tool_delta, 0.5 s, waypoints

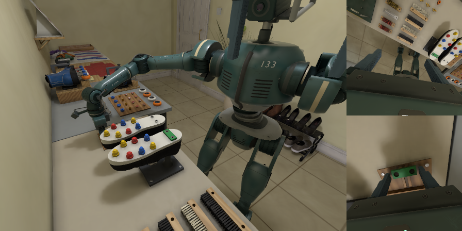R -331 498 633, 1 100 -1, -53 1 85, 71. L 136 46 225, 0 100 0, -74 0 68, 110. Base. Camera 527, 0 52 86, 100 -1 0

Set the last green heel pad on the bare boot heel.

R501500503500500500500 L500500500
